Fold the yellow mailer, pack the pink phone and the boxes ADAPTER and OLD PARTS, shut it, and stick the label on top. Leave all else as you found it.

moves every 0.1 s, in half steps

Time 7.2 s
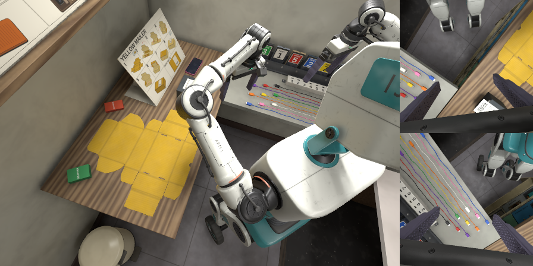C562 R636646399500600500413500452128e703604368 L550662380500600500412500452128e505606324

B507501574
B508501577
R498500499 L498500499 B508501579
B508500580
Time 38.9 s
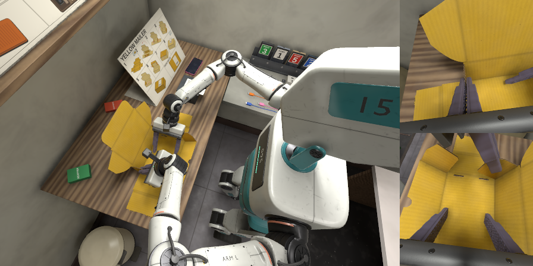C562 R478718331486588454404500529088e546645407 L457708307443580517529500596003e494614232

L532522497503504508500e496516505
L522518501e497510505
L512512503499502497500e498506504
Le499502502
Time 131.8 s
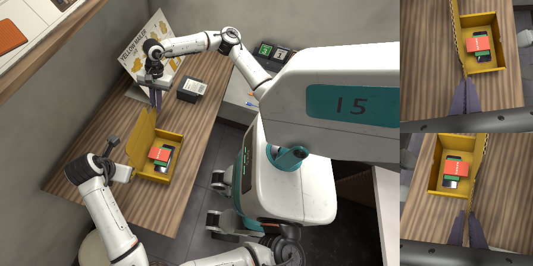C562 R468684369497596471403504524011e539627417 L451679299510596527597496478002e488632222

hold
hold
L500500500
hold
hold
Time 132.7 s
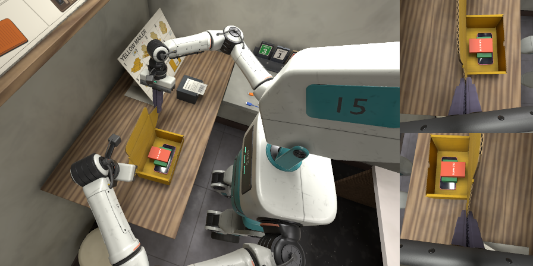C562 R470684368492596473407503538002e542626419 L452679299506596528600496492002e488632219

R524498487501552498500e534490518 L515498500498448499500
R525498483501556498500e528482511 L517498501498444499500
R524498480501558498500 L516500503498444499500e508482484
R522498477501558498500 L515500505498442499500
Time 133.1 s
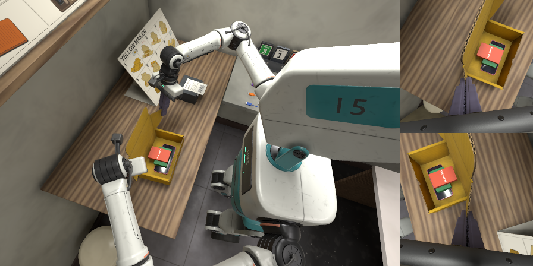C562 R476684365482596479432503573002e549624422 L455679299493596527594497533002e490630214

R518498475501558498500 L516498508498442499500
R514498474501558498500 L515498509498444499500
R513498473503558499500 L513500510498444499500
R509500471503558499500 L512500512498442499500
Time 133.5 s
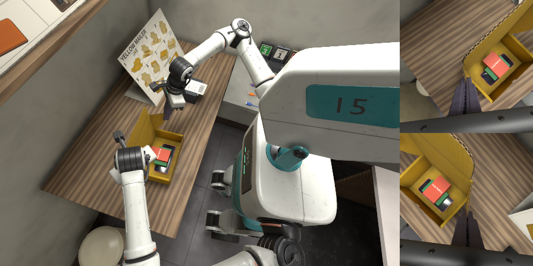C562 R479683359475596490469502595002e548620420 L458679301483596520571498570002e490625215

R507500470501558498500 L511500514498442499500
R503498470501556498500 L510500516498444499500
R501498470503556499500e462464458 L508498515497444501500
R496500470503558499500 L506498516497444501500
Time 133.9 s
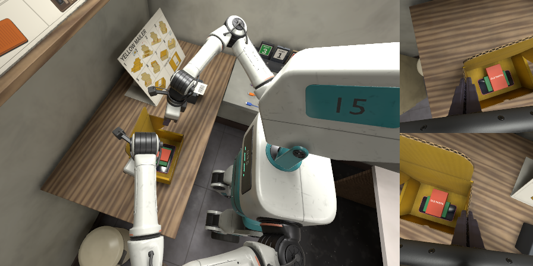C562 R480683352475597503512500599002e540613413 L460679304476597509535500594002e490621223

R494500471502554501500 L503500512499446502500
R487508481503532512500 L496504505503466512500
R477514487506510525500 L485508493506488525500
R467518489507500532500 L474510486507496532500
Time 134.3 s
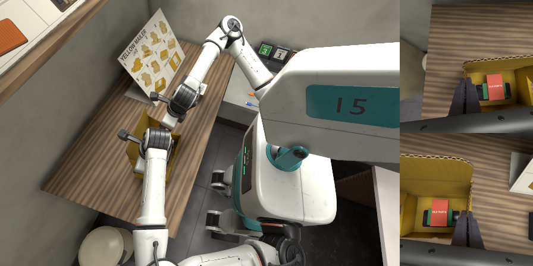C562 R476685348464593511532501595002e535610406 L459680304463593506515499599002e490619226

R455522488508498535500 L463514485508498535500e504500467
R448524489511496538500 L457518484509500537500e504504467
R445528490511494538500 L455520483508502539500
R442530493513492539500 L451524482507502541500
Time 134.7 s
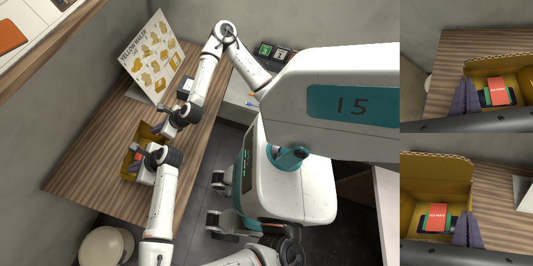C562 R464691346438577515528503596002e530612403 L450684301438578512516498599002e491620219

R441530495514490537500e464526472 L449526481506504540500
R444528496515488534500 L453526483503506537500
R450524499513488528500 L458522485501508531500
R469516501508494515500 L475516493501506518500
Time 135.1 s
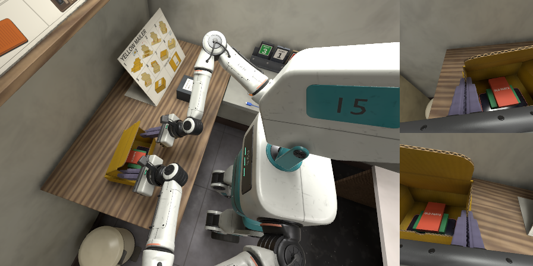C562 R453696345420559515519500598002e523619399 L441688298421558517522501598002e490627215

hold
hold
L500504500
hold
hold
L500504500501500498512
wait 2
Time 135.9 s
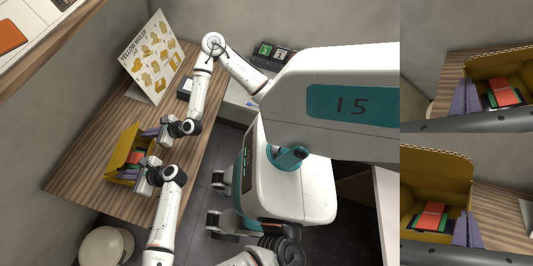C562 R453697345420558515518500598002e522620398 L440688298420558517522502598002e490628214

hold
hold
hold
L507492499
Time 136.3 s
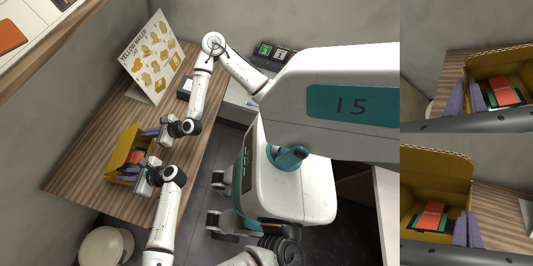C562 R453696345420559515518500598002e522620398 L440689297421559517522501598014e490628214

L524482496
L533470480e511478481
L534464456e522472457
L524452447495512497500
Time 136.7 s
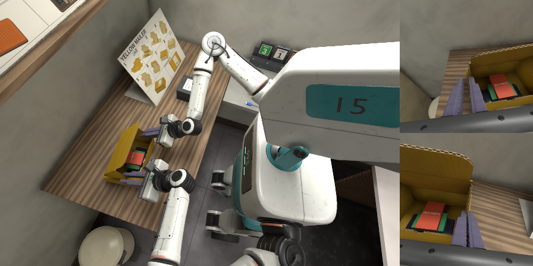C562 R453696345420559515518500598002e523620398 L447682291421559518523502597014e493624209

R499502502502502501500 L515436458484532492500
L510424474474548490500
L511418485470556488500
L508416497471560487540
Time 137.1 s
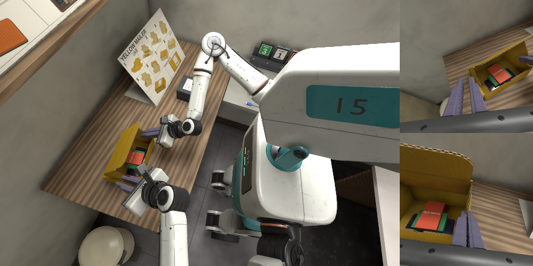C562 R453697345420558515518499598002e522620398 L450665286435569532557515581014e505615191

L501420512471562487540
L491438533468562488540
L479466561468564488540
L467488577468562488530
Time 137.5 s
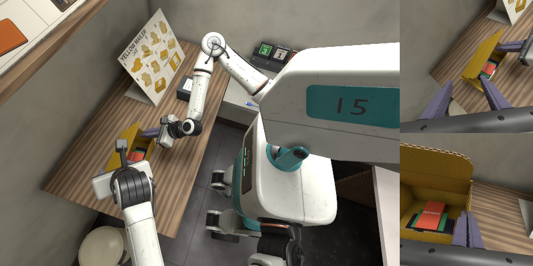C562 R453697345420558515518499598002e522620398 L447653295461583540588522541075e504610197

L464496578470560488500
L466496573472556489500
L472502564476550491500
L479510561477546492500
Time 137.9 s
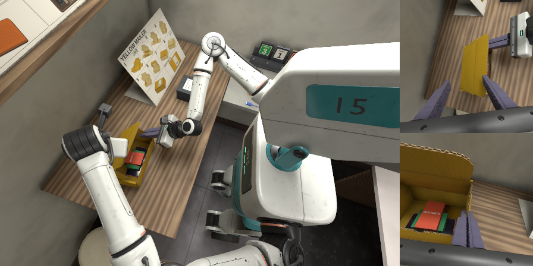C562 R453697345420558515518499598002e522620398 L441653311485593533599517498078e494609226

L487520560483538494500
L497540563490522498500
L510546549496510500500
L523536522498502499500
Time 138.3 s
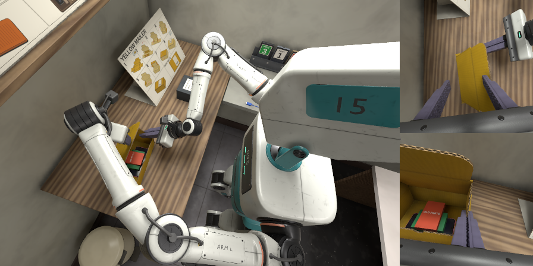C562 R453697345420558515518499598002e522620398 L442661322493596528597513481077e492613246

L530528501499500497500
L529532494499500493500
L527540495498500490500e496508485
R497498501 L522550495498500490500
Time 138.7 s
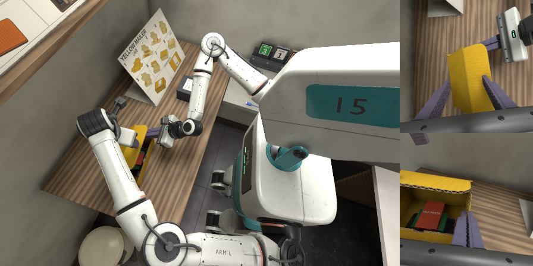C562 R453697345420558515518499598002e522621398 L447668321497596527598508481077e491615242

L512552497498500490500
L505552498499500493500
L498548499498500495493
L494546499
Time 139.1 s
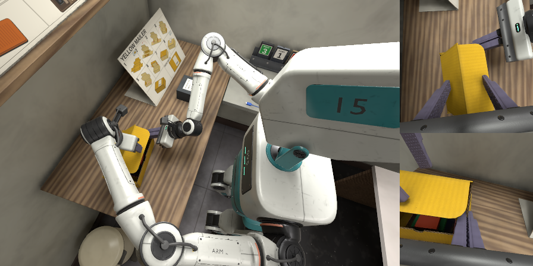C562 R453697345420558515518499598002e522620398 L448678321502597526598503481077e489620242

L488540501500498504483
L481530502504498515500
L479518502506500525465
L480506500506500534500
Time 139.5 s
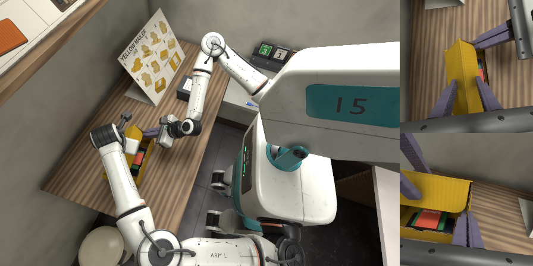C562 R453697345421559516519499598002e522620398 L444683322489595529597517482044e489621238

L493504501506500534490
L493500501505500527490
L497502501504500515492
hold
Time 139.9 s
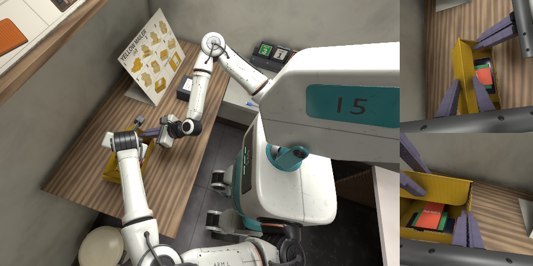C562 R453697345420559516519499598002e522620398 L443683322472591532592534483031e490618231

L501502498500500500500
hold
hold
R500498500500500500511
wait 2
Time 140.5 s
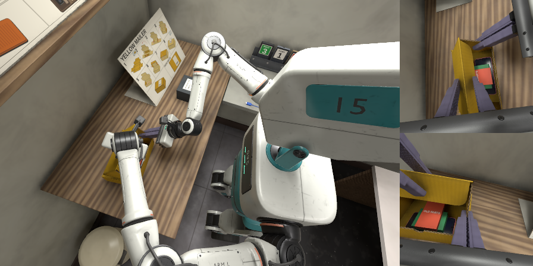C562 R453697345421559515518499598002e522620398 L443683322472591532592534483031e490618231

L503504499500500500496
L502504501500500500509
L500502500
R507500499
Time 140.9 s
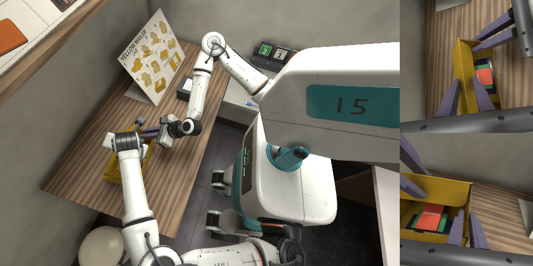C562 R453696345420558516518499598013e522620398 L443683322472591532592534483031e490618231

R521496497
R533492495
R538490500e506490501
R536488517e519484516 L500504500499500502500
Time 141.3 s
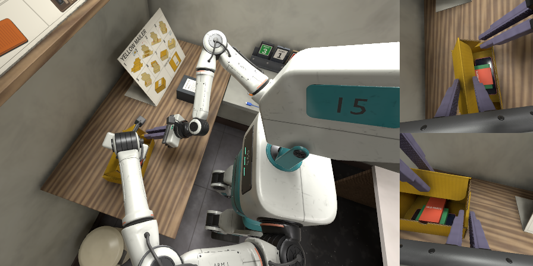C562 R460694345420558515518499598013e523619399 L443683322472591532592534483031e490618231

R532482550e545486545 L503508499501502507500
R536488574497500488500e578482574 L507516499502502514510
R552502579487500461500e610488591 L514524498503502517500
R568510567474496446500e634512597 L518528495503500517506
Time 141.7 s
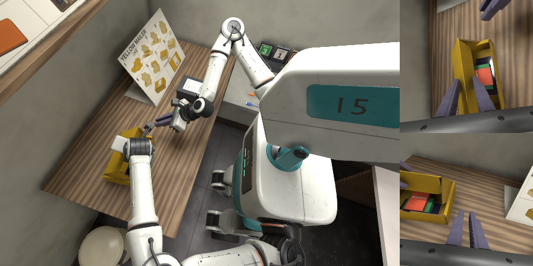C562 R470693360433573511518502598013e540615414 L446686322463586534588545482032e490617227

R576500546457492449500e648536590 L520530496503500517500
R580492537447492462513e659556576 L520530496503500517506
R586488538442494473500e667584558 L517526497503500512500
R585492540440500483500 L514524498502500510507
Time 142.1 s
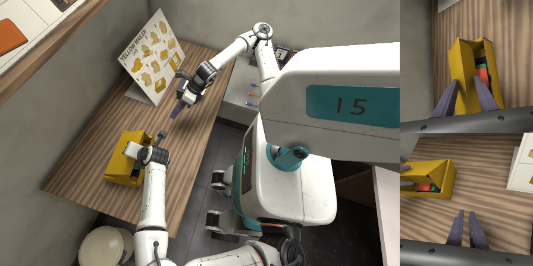C562 R488691369453585475517537591013e574628431 L449691321452580536581556484040e491617225

R571492533435510492500 L514522498
R557492529434520500500 L514520498500500496512
R538492533434528509500 L518516495495500469500e494518504
R522490539437536517500 L520510494489498447508e490526511
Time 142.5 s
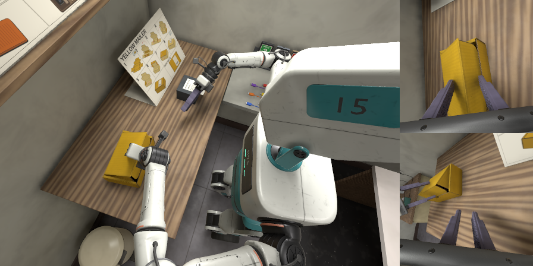C562 R499689376443562446527577558026e607654428 L453695320463587534588544483067e490619225

R510492551442544520500 L525512494489500447500
R503496565449550520500 L529514496491502458500
R502504582453554520500 L523518498492502470500
R505514588458556518500e569538422 L514518498495500478500
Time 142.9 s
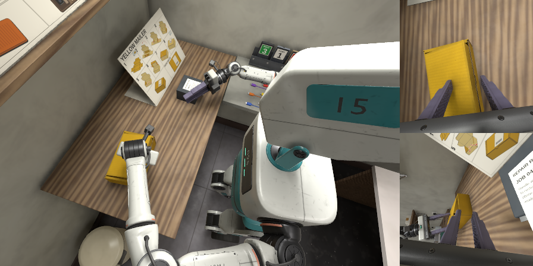C562 R499688392416530456527595513026e628672410 L457697319489595528596517480068e488624229

R509518577471546511500e554508446 L510518498496500480500
R510518555484532506500e532496469 L510516498498500481500
R504512529492516503500 L507518499498500486500
L504514500
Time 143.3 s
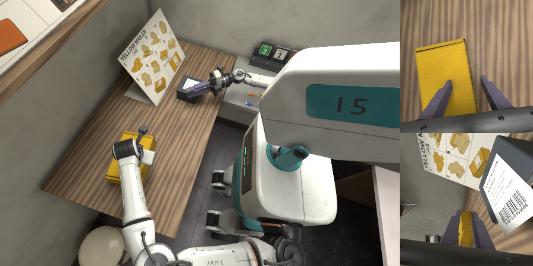C562 R501691402407522471524597496026e636674402 L458700319499596527598506480068e487628231

L502498501
L502474501499500497460
L499432502501500498460
L500410500500500500460
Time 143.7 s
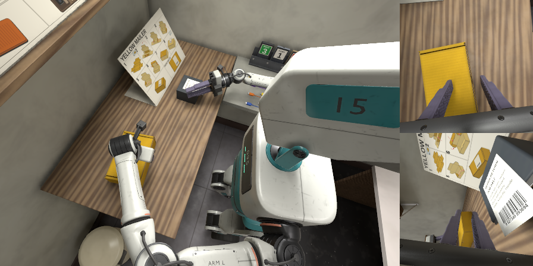C562 R501691402407522470524597497026e636674402 L459694319501596527598505480067e488625232

L500438500
R500500500 L500482500500500500460
L498500499500500500473
hold
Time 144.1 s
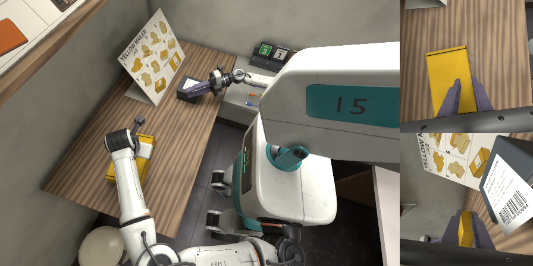C562 R501691402407522470524597497026e636674402 L459686319500596527598505480027e488622232

hold
hold
hold
hold
B499500498
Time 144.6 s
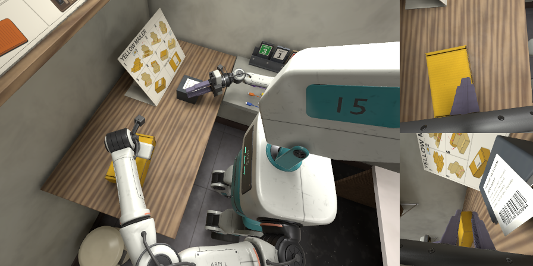C562 R501691402407522470524597497026e636674402 L459686319500596527598505480000e488622232

B495500487
B487500470
R504500502500502500500 L503500503 B480501454
B477501446
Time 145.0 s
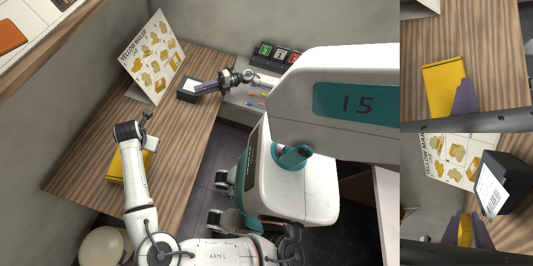C562 R515691407405522479524597495026e650673396 L466686328503596526596505472000e489622239

R504498502 B478501447
L498500499 B482501458
R498500499 B490501476
hold
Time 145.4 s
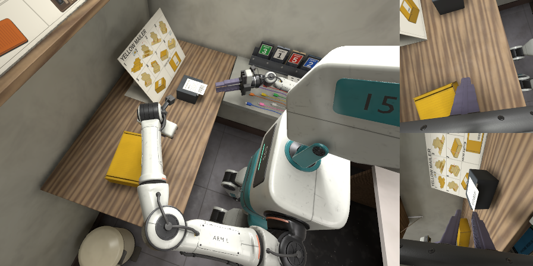C562 R538691414403522491523597492026e670673385 L480685342505596526591505460000e490622251

R492502498 L495502497
hold
hold
hold
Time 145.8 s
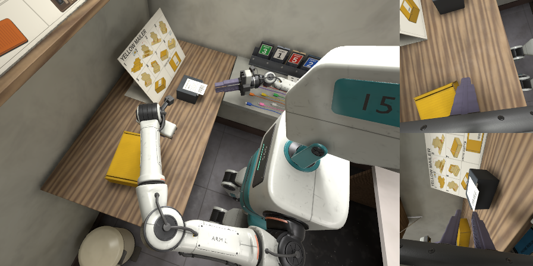C562 R537691413403522491523597492026e669673386 L479686341506596526592505460000e490622250

hold
R495512502501500503500e496502505 L476500480501496503500
R487524505502498505500e486518507 L450502459505490504500
R476534509502498505500e474538508 L425502439507484508500
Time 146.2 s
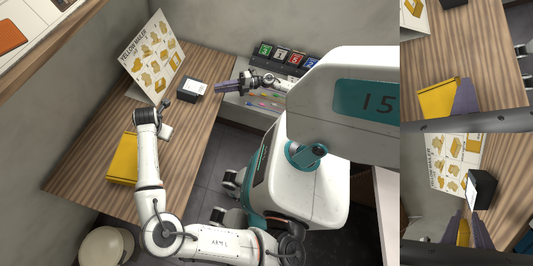C562 R535694414402520490521598492026e668675386 L474686337503596527593508464000e489622245

R467538514502498505500 L411502426509480509500
R467526514502498505500 L421500433509482509500
R471512511503498503500 L438502449507486508500
R473504510503498503500e464552488 L447502458506488505500
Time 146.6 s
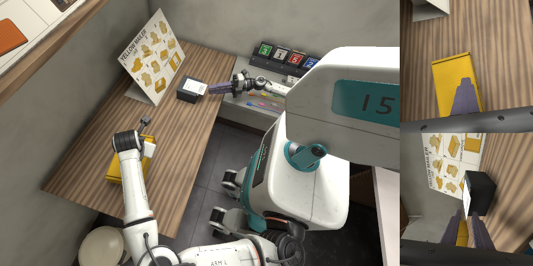C562 R529699417402516489517598494026e661682389 L457686323493594534596516477000e489624230

R473506510e440596453 L438502449506486505500
R472508509e440584459 L418502434509482509500
R477506507499502497500e458544485 L414502429511482510500
R489502504 L432502442508488506500
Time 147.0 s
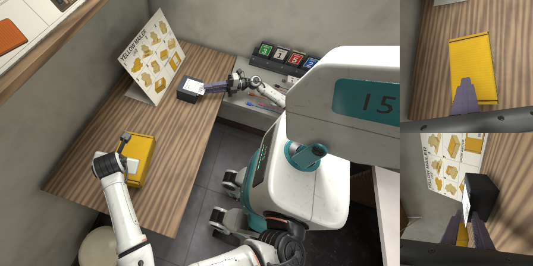C562 R523701418402516489516599495026e650698383 L441687309484591539597522490000e490627219

R497500501500500500474 L457500465505494504500
L481498484
L495500496
hold
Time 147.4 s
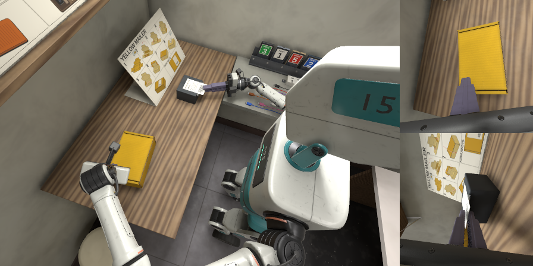C562 R522700419402515489516599495002e649699383 L435687304481590540597524493000e491628216

hold
hold
hold
L500500500500498500500
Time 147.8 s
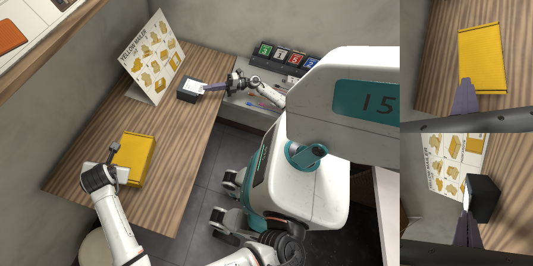C562 R522700419402515489515599495000e649699382 L435687305481590540597524493000e491628216

hold
hold
R504494500
R505480498e520474518
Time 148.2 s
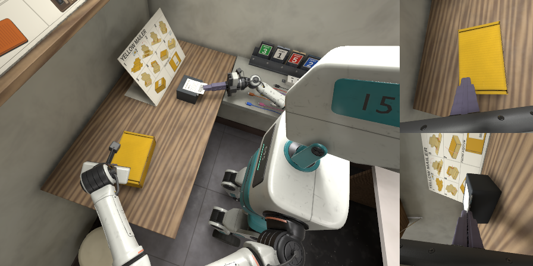C562 R522699419402515489516599495000e650699383 L435687305480590540597524494000e491628216

R510458498e532450535
R510444498e538436542
R507440499e532436541
R500444491500496500500e520446538
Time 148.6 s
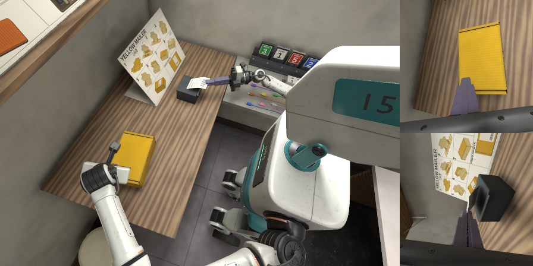C562 R524687418402516489517598495000e657686391 L435687305480590540597524494000e491628216

R476448456505480503500e489470543
R453454425511466505500e460488554
R452464432511468505500e458478558
R461476451507478503500e477420573
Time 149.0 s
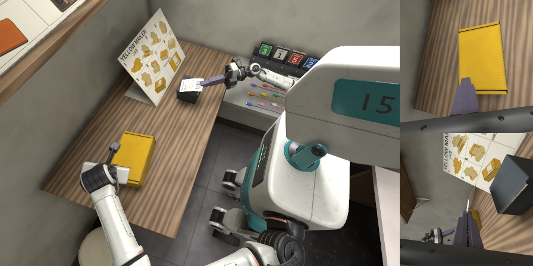C562 R516678405406515470514599504000e651680402 L435687304480590540597524494000e491628216

R463484461504484500500e477392578
R460488464503486497500e464396569
R445488457507488494500e439388569
R428492447509488491500e408370570
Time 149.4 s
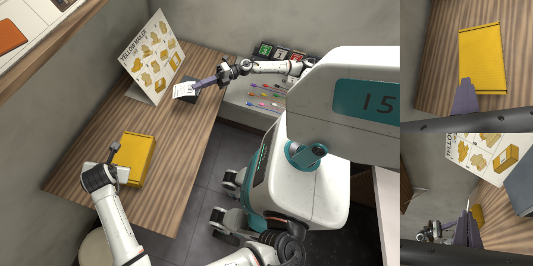C562 R507676397409518462516598509000e643656419 L435687305480590540597524494000e491628216

R416498439512490488500e383372558
R412506437513494486500e372400538
R412506428511496490500
R415498421510496493500
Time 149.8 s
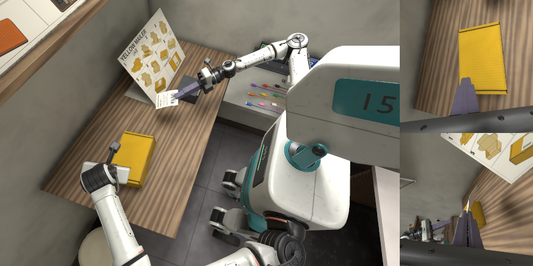C562 R486676381414531458524595520000e616634428 L435686305480590540597524494000e491628216

R423490418
R428482412501498503500
R435478406497498505500
R443476405495498506500
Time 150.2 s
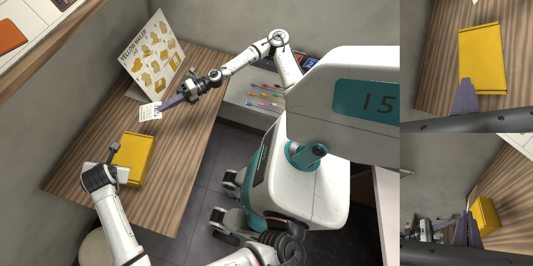C562 R472674363415531457523595522000e593630426 L435687305480590540597524494000e491628216

R449484401495498506500
R455498398497498505500
R460508396500502504500
R465512395497504505500e410528456
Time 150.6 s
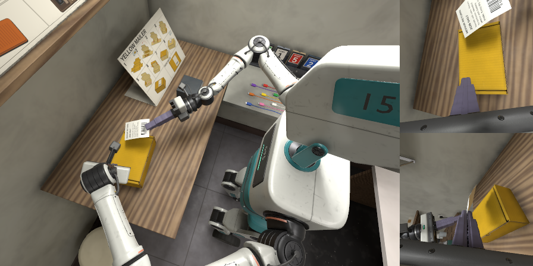C562 R462674341414527456520596521000e573635420 L435687305480590540597524494000e491628216

R467522399489512504500
R467534405479524502500
R475540431474530499500
R486544469476532495500
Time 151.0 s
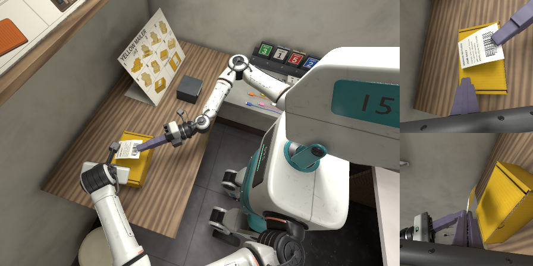C562 R455682320408522469522598502000e555649407 L435687304480590540597524494000e491628216

R495532496485524495500
R499514502
hold
hold
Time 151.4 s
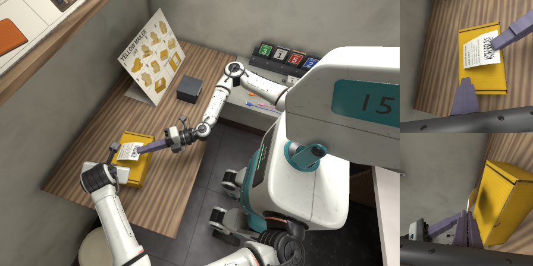C562 R455685320406522475524597496000e552655403 L435687305480590540597524494000e491628216

hold
hold
hold
R498500499
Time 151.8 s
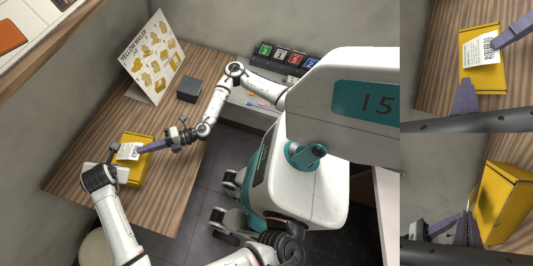C562 R455685320406522475524597496000e552655403 L435687305480590540597524494000e491628216

hold
hold
R500502500
R500508500
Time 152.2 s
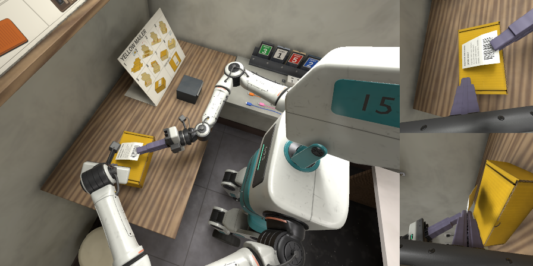C562 R455685320406522475524597496000e552655403 L435687305480590540597524494000e491628216

R499518497 L501500503
R500526496e500514496 L503504517
R501532498e499516493 L506506536
R500536500500502500500 L509512553
